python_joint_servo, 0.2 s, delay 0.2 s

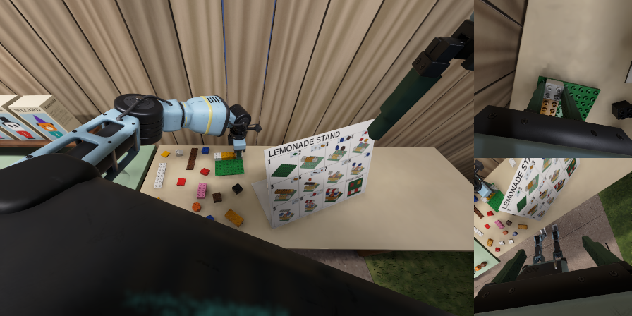R joints 128 33 -63 112 -58 116 -89, 337 -142 1253, 0 0 -100, 0 -100 0, 110. L joints 98 22 -105 62 -90 68 -23, 587 179 810, 0 0 -100, -90 -43 0, 31. Torso joints 465. Base. Head 20 52. Camera 146 26 1376, 58 21 -79, 34 -94 0
right.servo_j([2.238, 0.581, -1.108, 1.962, -1.011, 2.020, -1.560])
right.gripper.move(0.110)
left.servo_j([1.705, 0.377, -1.837, 1.081, -1.576, 1.181, -0.399])
left.gripper.move(0.031)
torso.move(0.465)
base.move(0.000, 0.000, 0.000)
head.move(0.351, 0.906)

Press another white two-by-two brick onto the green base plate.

right.servo_j([2.236, 0.581, -1.108, 1.963, -1.012, 2.019, -1.560])
left.servo_j([1.697, 0.372, -1.838, 1.070, -1.577, 1.176, -0.405])
left.gripper.move(0.043)
